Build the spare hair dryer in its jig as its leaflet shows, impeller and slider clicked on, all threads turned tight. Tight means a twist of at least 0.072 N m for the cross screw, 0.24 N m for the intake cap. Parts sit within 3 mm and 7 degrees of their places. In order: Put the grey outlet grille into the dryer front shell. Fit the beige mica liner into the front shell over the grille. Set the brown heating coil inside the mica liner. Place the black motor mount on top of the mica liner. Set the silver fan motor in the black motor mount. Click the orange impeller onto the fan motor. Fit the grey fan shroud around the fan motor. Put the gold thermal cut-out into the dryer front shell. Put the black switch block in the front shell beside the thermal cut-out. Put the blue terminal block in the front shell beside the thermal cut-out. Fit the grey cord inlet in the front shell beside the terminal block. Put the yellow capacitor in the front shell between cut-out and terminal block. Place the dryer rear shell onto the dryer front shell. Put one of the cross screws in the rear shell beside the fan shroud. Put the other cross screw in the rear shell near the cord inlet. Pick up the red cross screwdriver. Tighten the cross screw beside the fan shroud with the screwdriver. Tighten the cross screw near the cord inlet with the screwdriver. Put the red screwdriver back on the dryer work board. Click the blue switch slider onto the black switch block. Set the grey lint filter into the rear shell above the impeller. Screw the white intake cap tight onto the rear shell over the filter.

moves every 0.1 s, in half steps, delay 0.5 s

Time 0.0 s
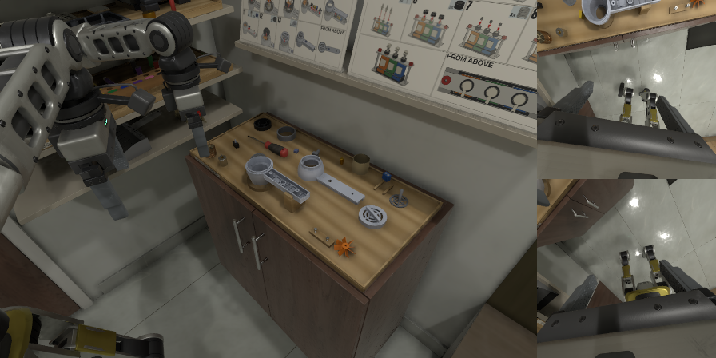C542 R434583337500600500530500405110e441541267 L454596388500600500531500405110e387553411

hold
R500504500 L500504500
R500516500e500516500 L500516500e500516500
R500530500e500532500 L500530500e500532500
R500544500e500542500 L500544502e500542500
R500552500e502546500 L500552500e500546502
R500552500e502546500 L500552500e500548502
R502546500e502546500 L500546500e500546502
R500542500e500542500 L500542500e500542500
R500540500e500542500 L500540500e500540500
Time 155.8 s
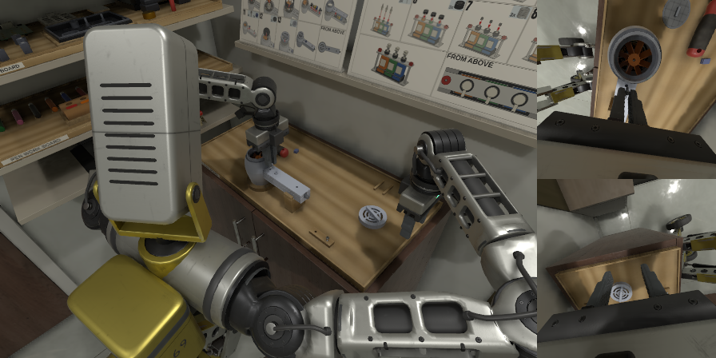C542 R567643356500600500425500434050e566597285 L490642420500600500575500566008e419574421

L500510500
hold
L500502500
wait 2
L500510500
L500518500
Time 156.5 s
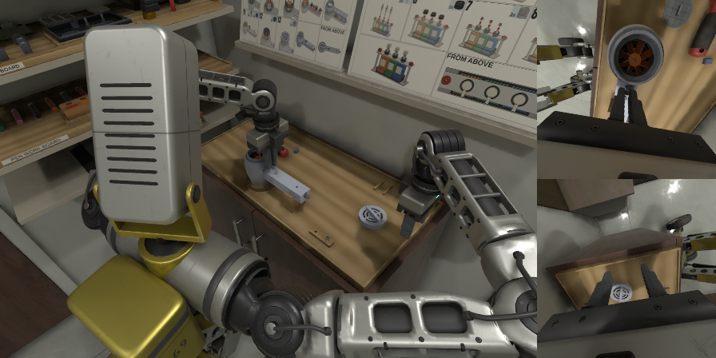C542 R567643356500600500425500434050e566597285 L490644420500600500575500566008e419575421

L500518500
L500510500
hold
hold
L500500500
L500496500
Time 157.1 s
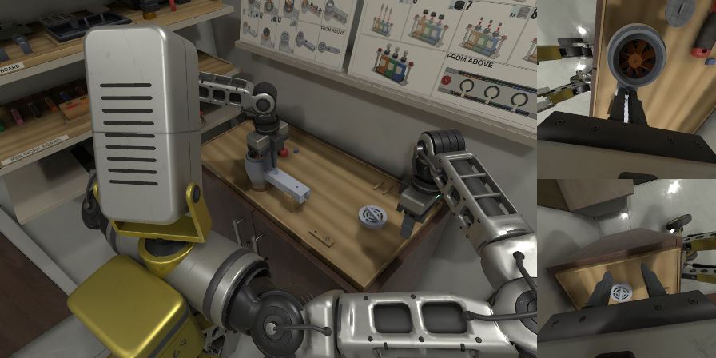C542 R567643356500600500425500434050e566597285 L490647420500600500575500566008e420576422

L500498500
L500500502
L500504502
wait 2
L498502500
L498502498
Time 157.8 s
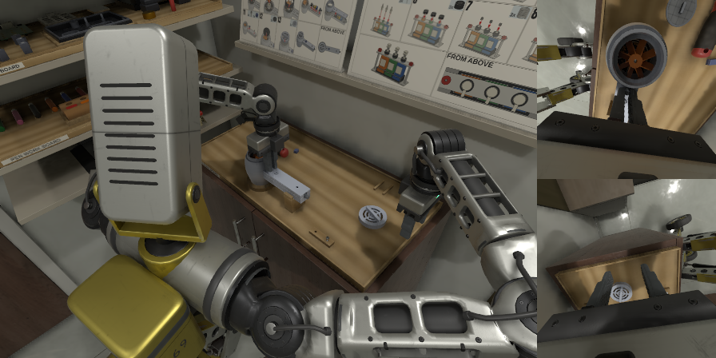C542 R567643356500600500425500434050e566597285 L490647420500600500575500566008e420576422

hold
L500502498
L502502500
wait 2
L500502500
hold
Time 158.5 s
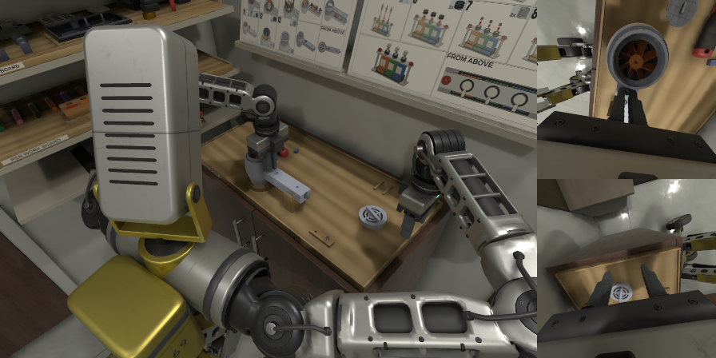C542 R567643356500600500425500434050e566597285 L490647420500600500575500566008e419576422

hold
L500500500500500500511
hold
hold
hold
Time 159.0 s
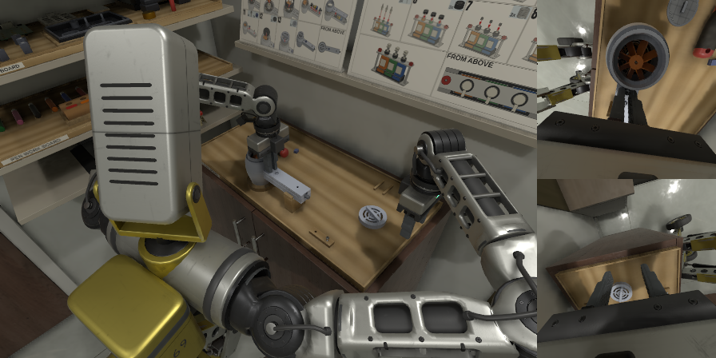C542 R567643356500600500425500434050e566597285 L490648420500600500575500566008e420576422

R488504504500494500474 L500486500
R464510510500486500500e498490508 L500462500
R440518517500476500500 L500446502e492478486
R420524521500468500500 L498442502
R410528525500462500500 L490458506500504500500
R406530525500462500500 L476480516500512500500
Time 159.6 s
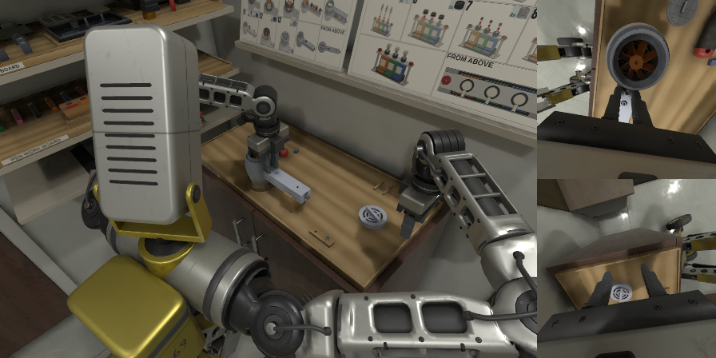C542 R567643356500600500425500434049e566597285 L490647420500600500575500566019e420576422

R406528527500462500500 L456494532500520500500
R408528525500462502500e495482560 L436498545500528500500
R416526523500466502500e493482558 L423500555500534500500
R432522519500472502500e491488554 L417502557500536500500
R452516515502480500500 L417502557500536502500
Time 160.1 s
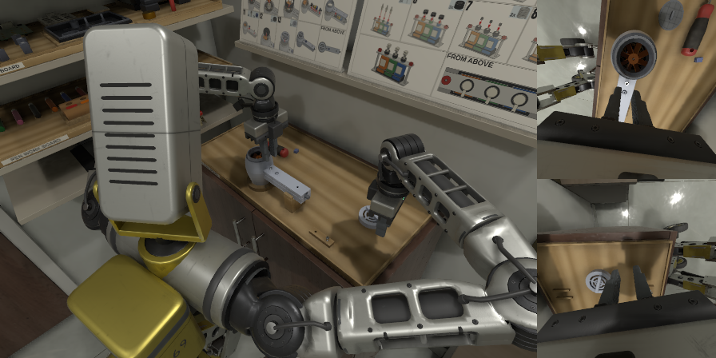C542 R548649361501600500446500416024e566594293 L488635421500600500576500565019e416572420

R470508508502488500500 L419502557500536502500e428524505
R482504504500492502500 L429504551500532500500
R490502502 L444504539500524500500
R496502502500498500500 L466504524500514502500
L486500510500506502500
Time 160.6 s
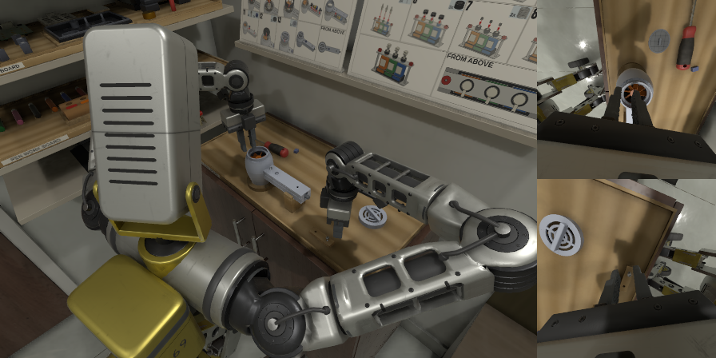C542 R526656367500600499474499404024e564590308 L470635434501600500591499540019e396578425

L498500502
hold
hold
hold
R502518500
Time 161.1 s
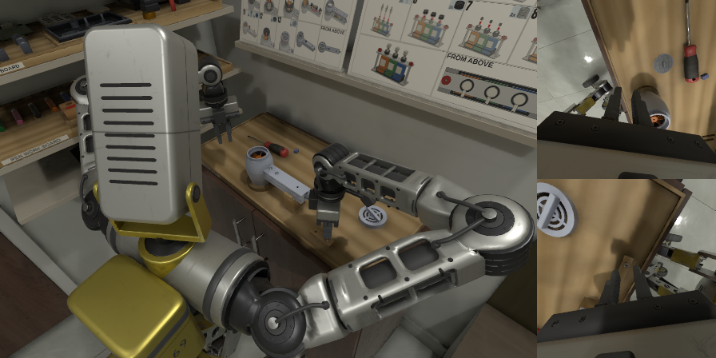C542 R523657368500600500479500402024e564590310 L455636444500600500598500519019e385583425

R502536500
R502534500
R500522500
R500514500
R500508500
R500504500
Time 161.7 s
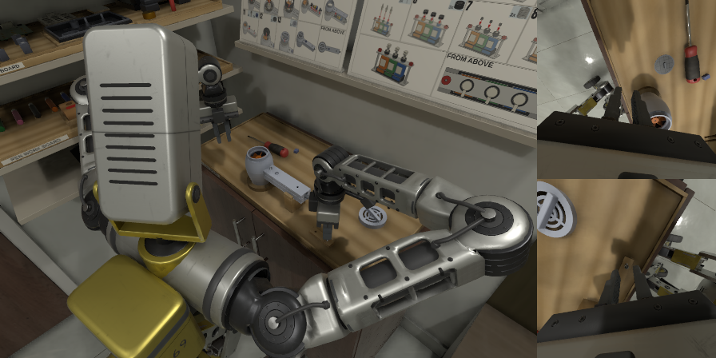C542 R523661368500600500479500402024e564591311 L455636444500600500598500519019e386583425

hold
R500500500500500500483
hold
hold
hold
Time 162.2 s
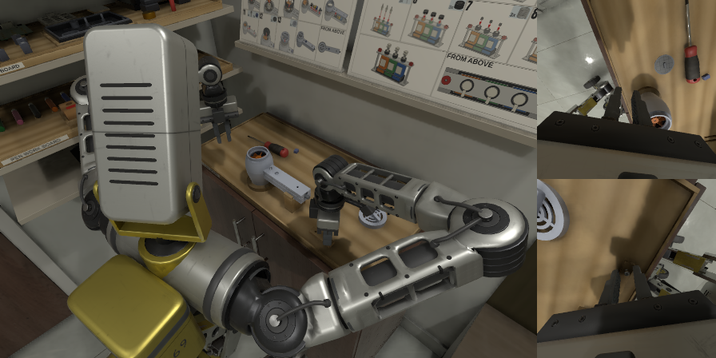C542 R523664368500600500479500402024e565593312 L455636444500600500598500519019e386583425

hold
R500500500500500500497
R500500500500500500504
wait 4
R496472506
R490444516
R478428544e476460532
R467424570e463454562
R457424586e453458579
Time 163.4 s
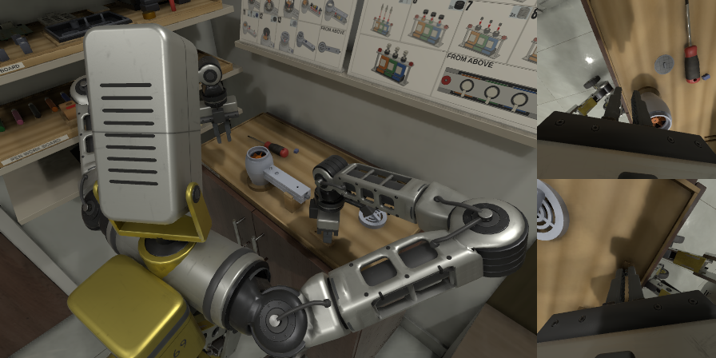C542 R523665368500600500479500402008e565593312 L455636444500600500598500519019e386583425

R453430591e447466581
R455454589e447480577
R461478578e453492569
R473498554
R484506534
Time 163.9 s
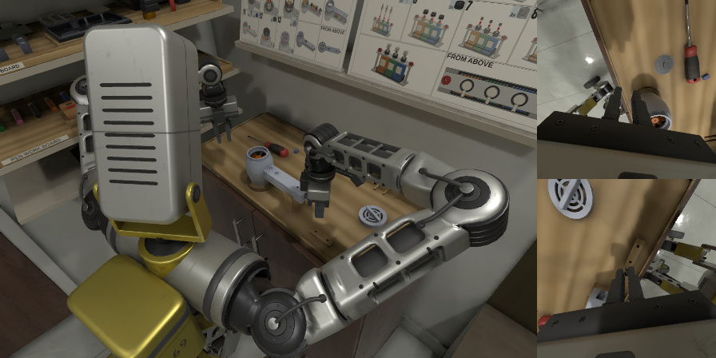C542 R516646382500600499479500402008e557583323 L455636444500600500598500519019e386583425

R492512518
R498512508
R500510500
hold
R500502500
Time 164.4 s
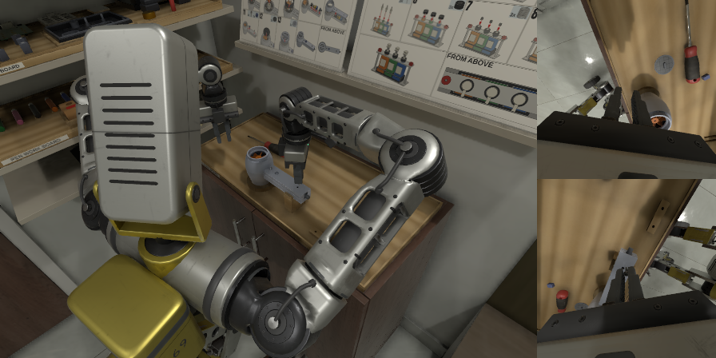C542 R507641399500600500479500402008e546581339 L455636444500600500598500519019e386583425

hold
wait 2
R500504500
R500508500
R502510500
R500508500
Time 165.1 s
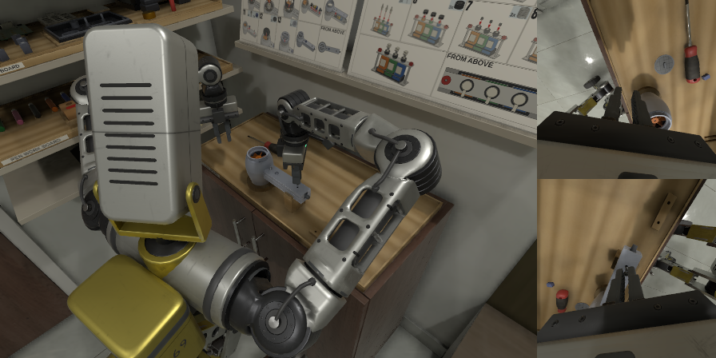C542 R507642400500600500479500402008e546582340 L455636444500600500598500519019e386583425

R500506500
hold
hold
R500498500
R500494500
hold
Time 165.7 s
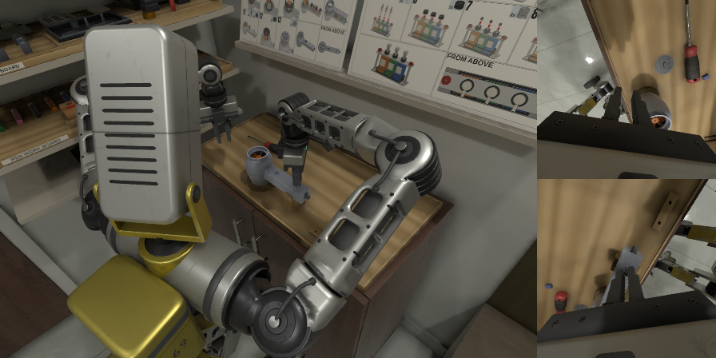C542 R507644400500600500479500402008e547583340 L455636444500600500598500519019e386583425

hold
R500504500
R500508500
hold
hold
hold
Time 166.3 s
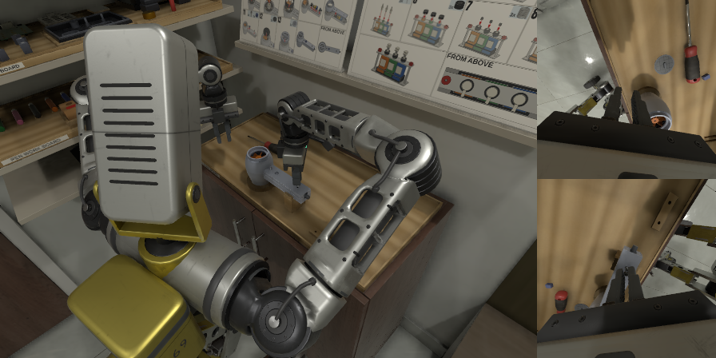C542 R507643400500600500479500402008e546582340 L455636444500600500598500519019e386583425

R500498500
R500494500
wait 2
R500504500
R500508500
hold
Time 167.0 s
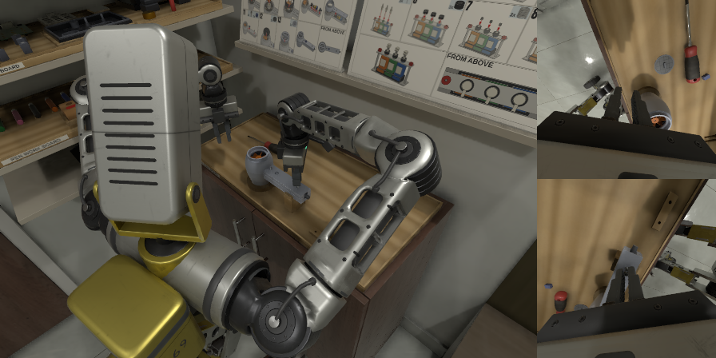C542 R507644400500600500479500402008e547583340 L455636444500600500598500519019e386583425

hold
hold
R500498500
R500494500
R500494502
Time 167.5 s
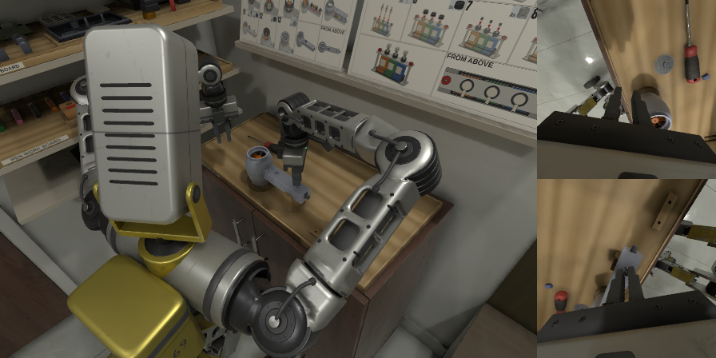C542 R507644400500600500479500402008e547583340 L455636444500600500598500519019e386583425

R498498502
R498504500
R500508500
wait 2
R500500500
hold
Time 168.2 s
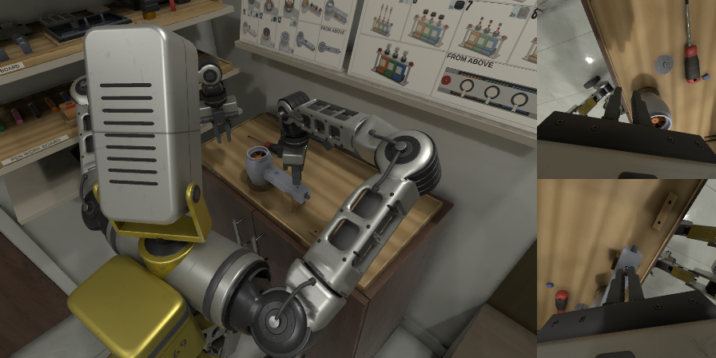C542 R507643401500600500479500402008e546583341 L455636444500600500598500519019e386583425

hold
R500510500
R500520500
R500518500
R500510500
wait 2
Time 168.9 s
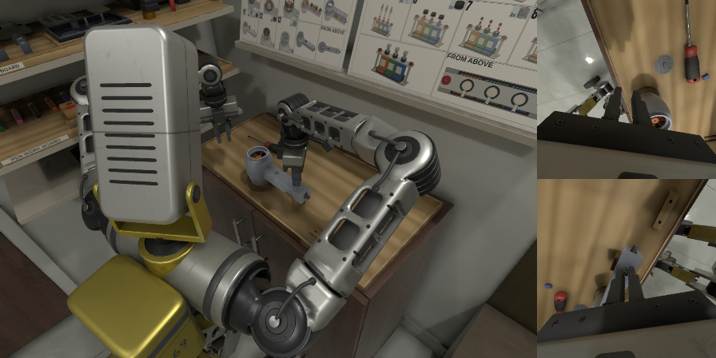C542 R507645400500600500479500402008e547583341 L455636444500600500598500519019e386583425

R500500498
R502496498
R502498500
hold
R500504500
R498502500
R498502500
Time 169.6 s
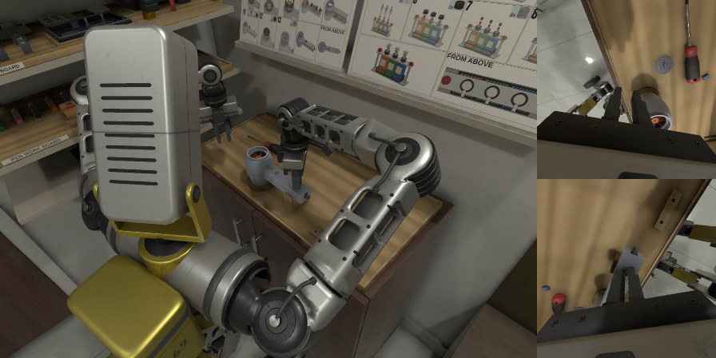C542 R507647400500600500479500402008e547584341 L455636444500600500598500519019e386583425

hold
hold
R500502498
hold
hold
R502504500
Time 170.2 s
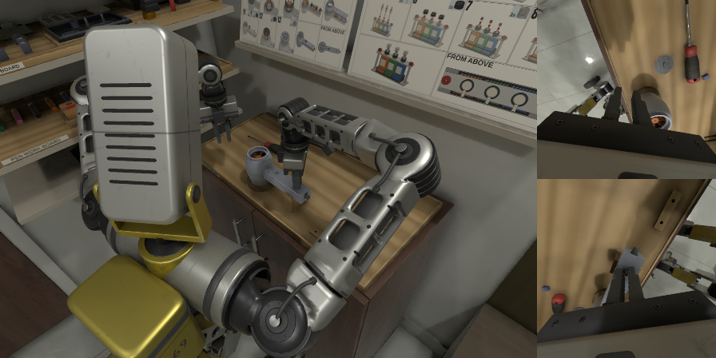C542 R507647400500600500479500402008e547584341 L455636444500600500598500519019e386583425

hold
R500506500
hold
L500500500
hold
R500504500
R500500500
R502496500
R502498500
R502500502
R500502502
R498502502
R498502500
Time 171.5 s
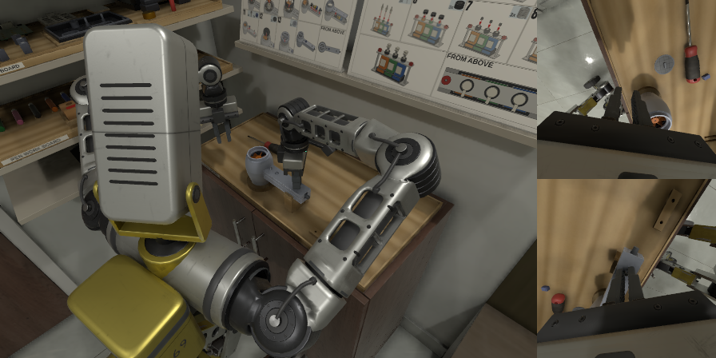C542 R507647400500600500479500402008e547584341 L455636444500600500598500519019e385583425

R498502498
hold
R500502496
hold
R502502498
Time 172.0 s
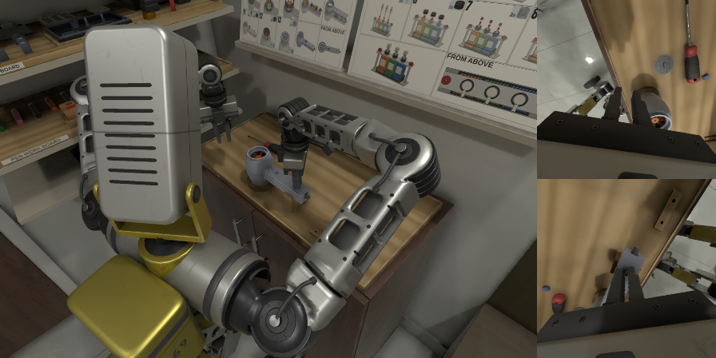C542 R507647401500600500479500402008e547584341 L455636444500600500598500519019e385583425

R502504500
R502504502
hold
hold
hold
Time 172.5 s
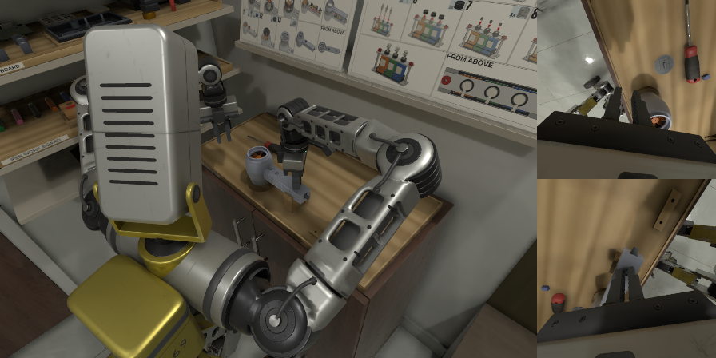C542 R507647400500600500479500402008e547584341 L455636444500600500598500519019e385583425

R500500500e496494500
R500496500e496492498
R502498500e498496498
R502502502
hold
R498502504
R496502502
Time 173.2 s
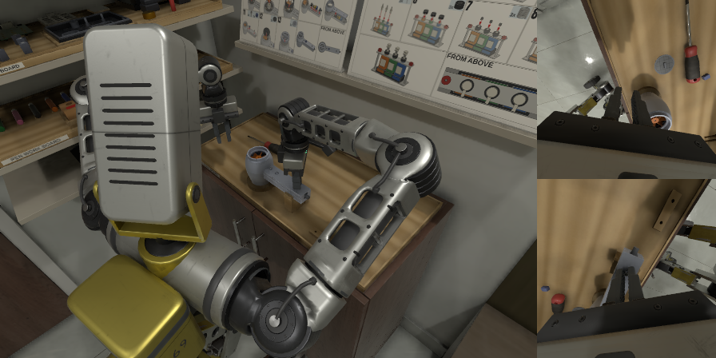C542 R507647400500600500479500402008e547584341 L455636444500600500598500519019e386583425

R496502498
hold
R500502496
R502502496
R504502498
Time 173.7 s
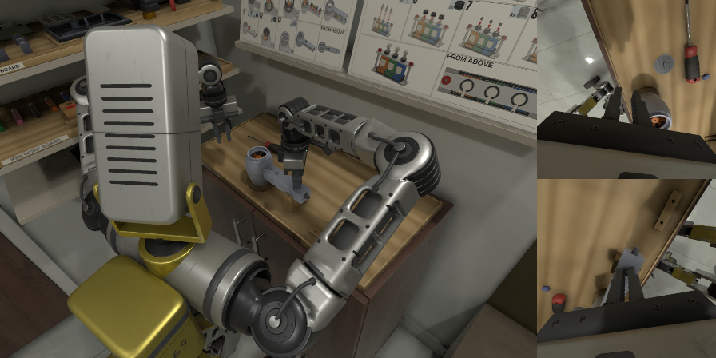C542 R507647401501600500479500402008e546584341 L455636444500600500598500519019e386583425

R504502500
R502504502
hold
hold
hold
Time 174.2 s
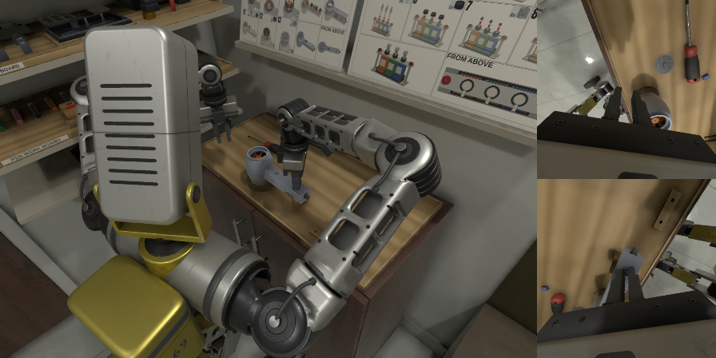C542 R507647400500600500479500402008e547584340 L455636444500600500598500519019e385583425

R500500502500500500511
hold
hold
hold
R500486498 L510506508500496500527
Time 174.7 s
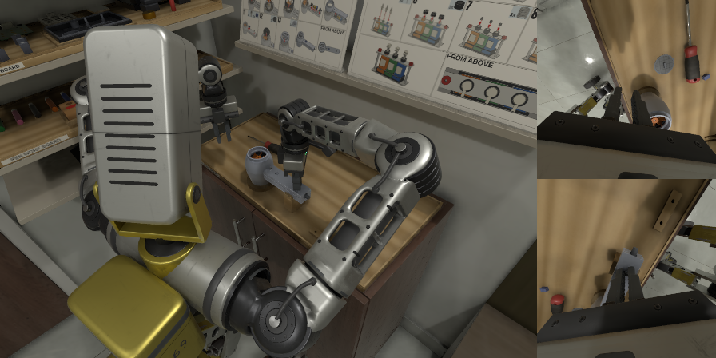C542 R507648400500600500479500402008e547584341 L455636444500600500598500519019e386583425

R500462498 L526516524500488500500
R500458498 L544528542500478500500
R500476500 L559538555500470500500e570504515
L567544561500466500500e584508515
L571544563502464500500
L569544563502464500500
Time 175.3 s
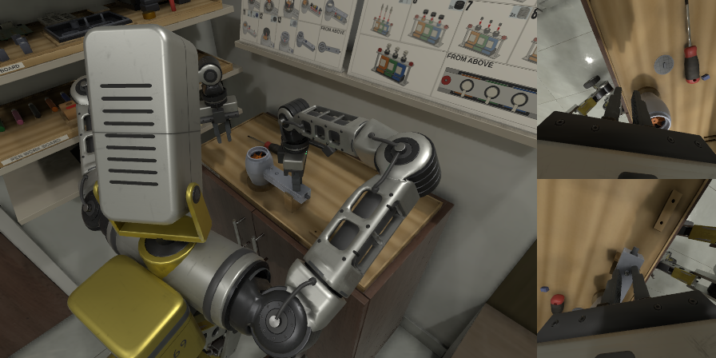C542 R507646400500600500479500402019e547583340 L457637445500600500598500521040e388583426

L569544563502466498500
L563540557500470498500
L553532547500474498500
L538522534502480500500
L524512520502488500500
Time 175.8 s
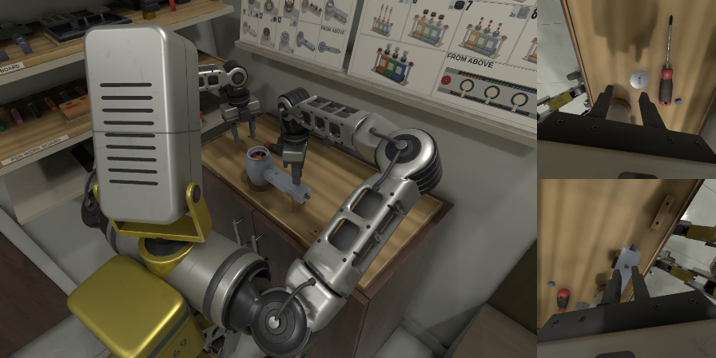C542 R507641400500600500479500402019e546581340 L473647461499600500587501549046e411588430

L514504512502494498500
L506502508
L504502504500498500500
hold
hold
